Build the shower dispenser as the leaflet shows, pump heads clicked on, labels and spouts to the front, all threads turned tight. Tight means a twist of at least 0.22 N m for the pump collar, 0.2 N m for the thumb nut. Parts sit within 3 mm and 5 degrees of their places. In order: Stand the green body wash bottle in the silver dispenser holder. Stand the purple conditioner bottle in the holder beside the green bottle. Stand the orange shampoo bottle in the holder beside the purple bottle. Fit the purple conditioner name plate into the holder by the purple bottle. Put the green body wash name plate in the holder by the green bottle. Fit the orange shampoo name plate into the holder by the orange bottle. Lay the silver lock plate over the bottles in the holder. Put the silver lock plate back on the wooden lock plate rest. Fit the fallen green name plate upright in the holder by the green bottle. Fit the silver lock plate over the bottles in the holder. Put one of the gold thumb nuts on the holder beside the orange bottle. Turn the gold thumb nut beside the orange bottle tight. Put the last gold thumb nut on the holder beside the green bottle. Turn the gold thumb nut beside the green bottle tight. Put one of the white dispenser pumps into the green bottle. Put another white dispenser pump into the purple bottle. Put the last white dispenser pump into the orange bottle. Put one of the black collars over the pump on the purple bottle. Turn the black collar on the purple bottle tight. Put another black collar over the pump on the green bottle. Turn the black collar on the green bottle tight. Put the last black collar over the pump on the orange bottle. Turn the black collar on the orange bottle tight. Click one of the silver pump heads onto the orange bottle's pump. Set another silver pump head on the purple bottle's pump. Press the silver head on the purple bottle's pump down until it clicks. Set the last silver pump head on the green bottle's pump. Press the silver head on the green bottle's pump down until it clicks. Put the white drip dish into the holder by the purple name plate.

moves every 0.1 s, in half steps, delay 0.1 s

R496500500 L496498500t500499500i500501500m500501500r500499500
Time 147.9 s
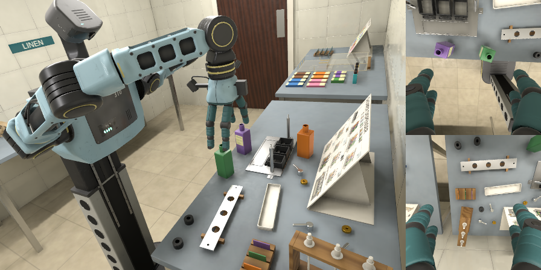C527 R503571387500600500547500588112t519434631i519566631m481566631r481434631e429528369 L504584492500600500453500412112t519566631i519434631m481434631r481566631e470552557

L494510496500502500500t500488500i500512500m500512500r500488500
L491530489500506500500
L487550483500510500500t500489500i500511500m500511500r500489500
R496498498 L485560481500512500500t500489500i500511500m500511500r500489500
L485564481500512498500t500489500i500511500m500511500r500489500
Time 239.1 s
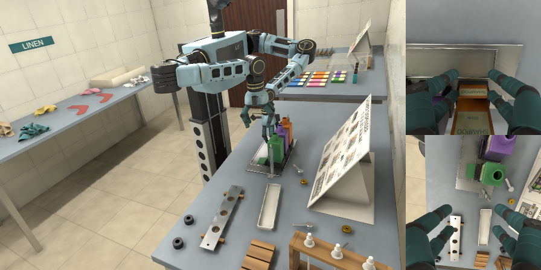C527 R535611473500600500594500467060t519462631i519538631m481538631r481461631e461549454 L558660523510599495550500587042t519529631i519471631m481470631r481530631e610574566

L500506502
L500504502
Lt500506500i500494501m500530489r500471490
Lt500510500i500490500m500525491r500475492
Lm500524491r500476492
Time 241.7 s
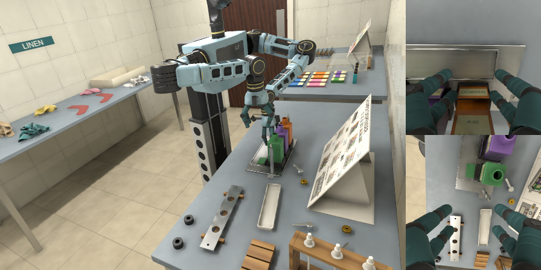C527 R535611473500600500594500467060t519462631i519538631m481538631r481461631e461549454 L558661523510599495550500587061t519539631i519461631m481467631r481533631e610575566

Lm500495500r500505500
hold
hold
hold
hold
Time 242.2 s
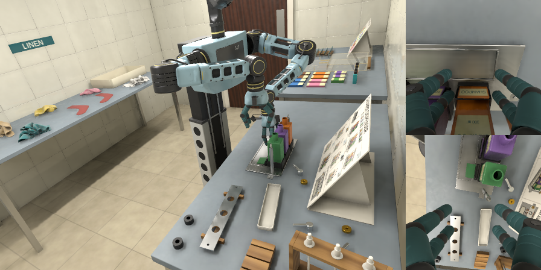C527 R535611473500600500594500467060t519462631i519538631m481538631r481461631e461549454 L558661523510599495550500587061t519539631i519461631m481462631r481538631e610575566

hold
hold
hold
hold
hold
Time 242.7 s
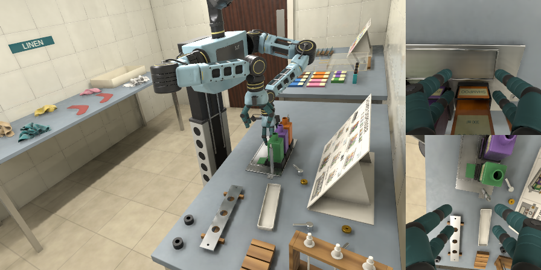C527 R535611473500600500594500467060t519462631i519538631m481538631r481461631e461549454 L558661523510599495550500587061t519539631i519461631m481462631r481538631e610575566

hold
hold
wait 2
R489510489500524500500r500501500 L494478506
R476522472500550500500 L487454509
R461536453500580500500 L487424511
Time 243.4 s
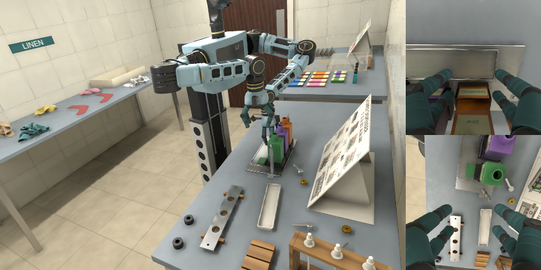C527 R534612473500600500594500465060t519462631i519538631m481538631r481461631e460550454 L558661523510599495550500587061t519539631i519461631m481462631r481538631e610575566

R450546441500602500500 L491402509
R444554434500616500500 L499380508500498500500
R440556430500624502500 L509366513502494500500
R440556430498626502500 L526364528502486502500
R440556430498626502500 L545374545504476504500
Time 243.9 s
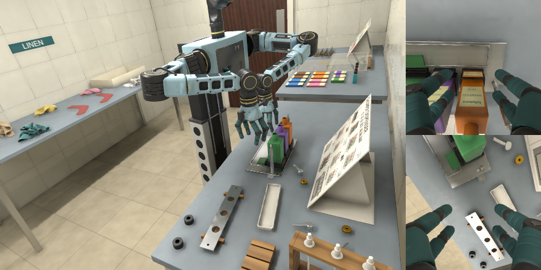C527 R525621461500600501550501414060t519462631i519538631m481538631r481462631e449555457 L557641525509599494549500587061t519539631i519461631m481462631r481538631e613564567

R440556430498624502500 L570410567504464506500
R440556430498624500500 L591452584504454506500
R440556430498624500500 L602500593503448508500
R440556430498626500500 L606534597503446508500
R438556428498626500500 L602562597503446508500
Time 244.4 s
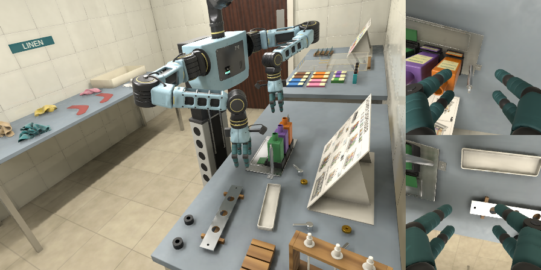C527 R513633446500600501465501406061t519462631i519538631m481538631r481462631e440559461 L571625537506600497527501596061t519539631i519461631m481462631r481538631e623556589

R438556428498626502500 L596576592503448508500
R438556428498624502500 L583576581502456506500
R438556428498624500500e500504498 L566568566502464506500
R440556428498624500500 L543546545
R440556428498622500500 L523526523500488500500
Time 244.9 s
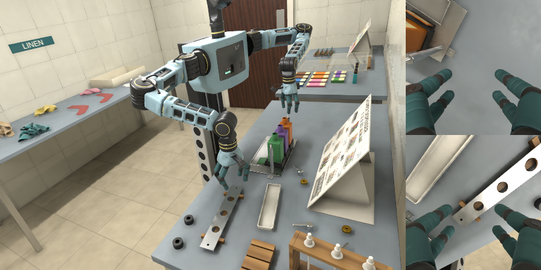C527 R501645431500600501406500467061t519462631i519538631m481538631r481462631e437562463 L589638554500600500494500600061t519539631i519461631m481462631r481538631e623562619

R448550437498610500500
R455540447498592500500
R472524468498560500500
R485512485
hold
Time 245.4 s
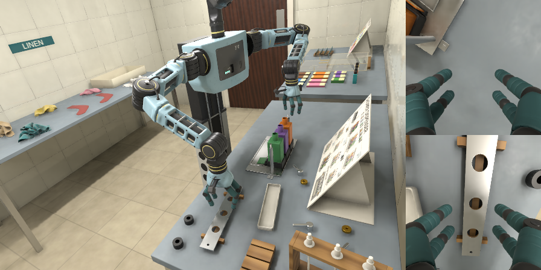C527 R491654419500600500407500537061t519462631i519538631m481538631r481462631e439563462 L592642556500600500488500599061t519539631i519461631m481462631r481538631e622563623

hold
hold
R498522502
R494544500
R494560500
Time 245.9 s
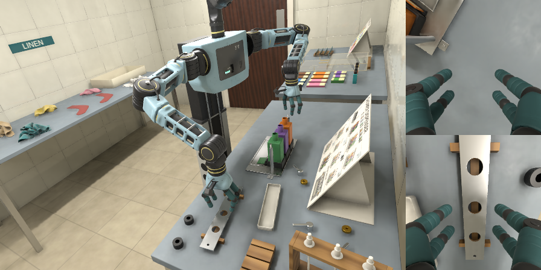C527 R490656418500600500409500542061t519462631i519538631m481538631r481462631e439563461 L592642556500600500488500599061t519539631i519461631m481462631r481538631e622563623

R496558502e531512484
R498540502500500500500
R500520502
R500506502
Rt500505500i500494500m500495500r500505500
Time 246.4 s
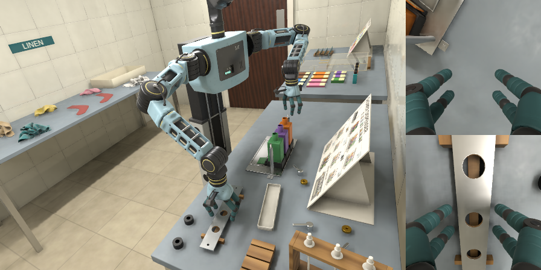C527 R490666418500600500409500542061t519462631i519538631m481538631r481462631e444565459 L592642556500600500488500599061t519539631i519461631m481462631r481538631e622563623

Ri500490500
Rt500505500i500495500m500495500r500505500
Rt500505500i500495500m500495500r500505500
Rt500505500i500496500m500495500r500505500
Rt500504500i500499500m500495500r500505500
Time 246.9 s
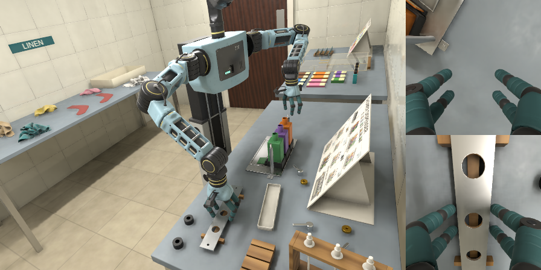C527 R490666418500600500409500542048t519468631i519532631m481533631r481467631e444565459 L592642556500600500488500599061t519539631i519461631m481462631r481538631e622563623

Rt500507499i500489498m500490499r500511498
Rt500516496i500473492m500475493r500525493
Rt500525491i500460483m500462484r500538484
hold
Rt500522492i500465485m500466486r500534486
Rt500520494i500467487m500468488r500531488
Rt500519494i500469488m500470489r500530489
Rr500529489
hold
Ri500468488
hold
R502486504 L507498510500494500500
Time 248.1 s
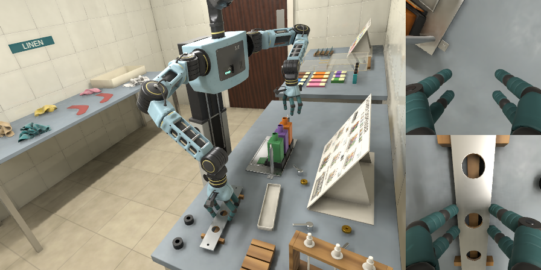C527 R490666418500600500409500542042t519472630i519529631m481529631r481471631e444565459 L592642556500600500488500599061t519539631i519461631m481462631r481538631e622563623

R503464508 L520498525500486500500
R516442525 L539498545500472500500
R535424550500502500500 L558500564500460500500
R551416575 L566500570500456500500
R564418594 L562500566500458500500
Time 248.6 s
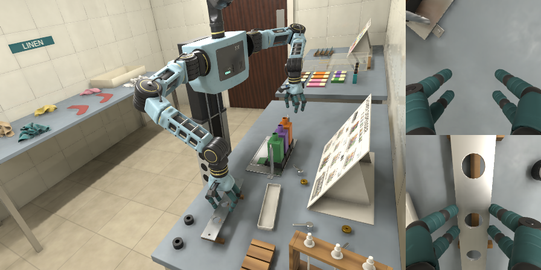C527 R493657422500600500409500542042t519472630i519529631m481529631r481471631e440563461 L598641563500600500473500596061t519539631i519461631m481462631r481538631e619563631

R573424605500502500500 L547500549500468500500
R577430609500504500500 L526500530
R579436611
R581438613502504500500
R581442617e544486475
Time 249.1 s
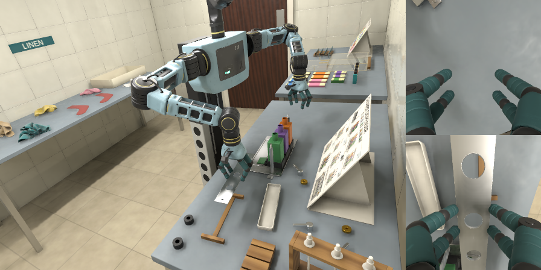C527 R508643443500600499410500544042t519472630i519529631m481529631r481471631e438561462 L606641571500600500457500590061t519539631i519461631m481462631r481538631e613562643

R581444617502504500500e560484470
R583446619e572482469
R583450619502504500500e584482467
R582452621e596478468
R582454621502504500500e612476473
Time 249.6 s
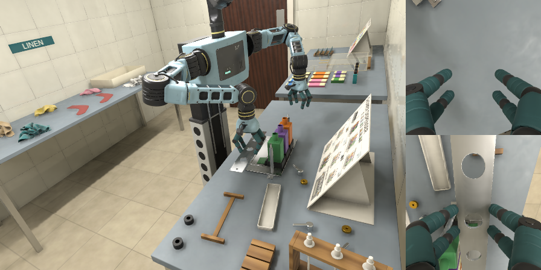C527 R525632466500600499411500547042t519472630i519529631m481529631r481471631e449558457 L606641571500600500457500590061t519539631i519461631m481462631r481538631e613562643

R582458621e624476480
R582462621e631478488
R584466624502504498500e642480501
R584472624
R577486615502504498500
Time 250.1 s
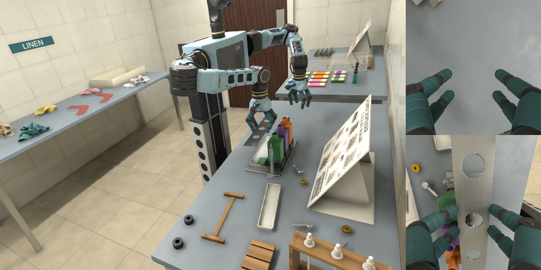C527 R542624490500600499413500549042t519472630i519529631m481529631r481471631e474554453 L606641571500600500457500590061t519539631i519461631m481462631r481538631e613562643

R564506598
R546516571
R525514542
hold
Rt500518495r500530489
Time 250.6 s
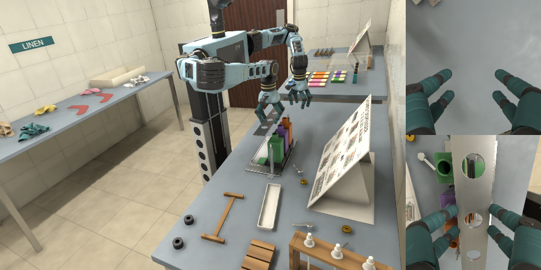C527 R553625505500600500413500550042t519472630i519529631m481529631r481471631e495554456 L606642571500600500457500590061t519539631i519461631m481462631r481538631e613562643

R498500502
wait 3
R496500500
R494500498 L496498498
hold
hold
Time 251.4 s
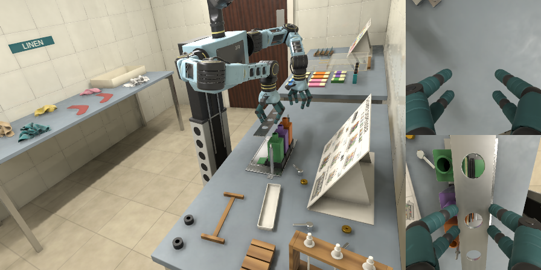C527 R553625505500600500413500550042t519471630i519529631m481529631r481471631e496554457 L606642571500600500457500590061t519539631i519461631m481462631r481538631e613562643

hold
hold
R515502489
R533504478
R548506469
R550508467502500500500
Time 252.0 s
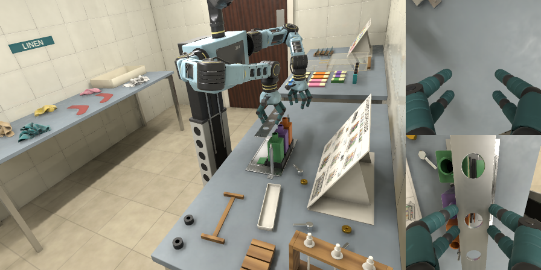C527 R555626504500600500413500550042t519471630i519529631m481529631r481471631e496555457 L606641571500600500457500590061t519539631i519461631m481462631r481538631e613562643

R538512474
R519516485
R504516496
R498514500
R498512500
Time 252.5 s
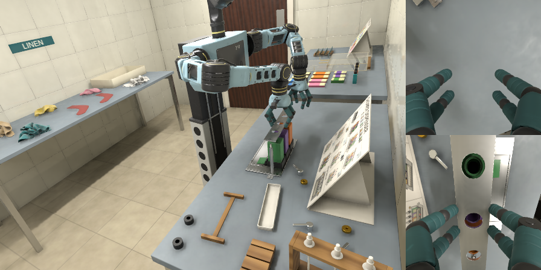C527 R562629499499600501413499550042t519471630i519529631m481529631r481471631e499557458 L606641571500600500457500590061t519539631i519461631m481462631r481538631e613562643

R498510500
R498508500
hold
hold
hold
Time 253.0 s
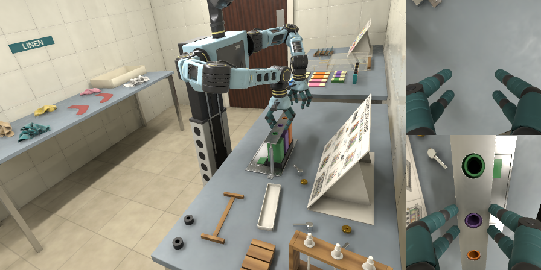C527 R562631499500600501413499550042t519471630i519529631m481529631r481471631e500558458 L606641571500600500457500590061t519539631i519461631m481462631r481538631e613562643

hold
R496502500
R496508500
R498510500
R498510500
R498510500
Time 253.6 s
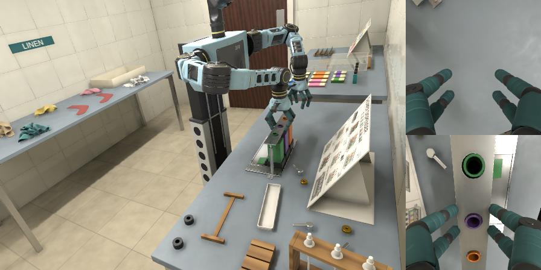C527 R562632499500600501413499550042t519471630i519529631m481529631r481471631e500558458 L606641571500600500457500590061t519539631i519461631m481462631r481538631e613562643

R496508500
R496506500
hold
hold
hold
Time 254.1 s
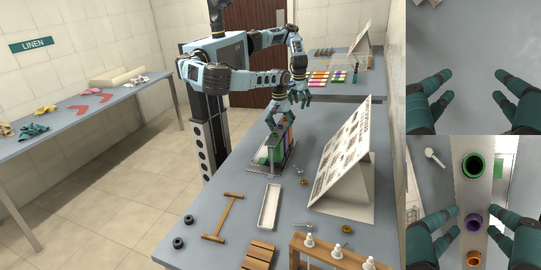C527 R562634499500600501413499550042t519471630i519529631m481529631r481471631e500559458 L606641571500600500457500590061t519539631i519461631m481462631r481538631e613562643

R498504500
R498510502
R498514502
R498514500
hold
hold
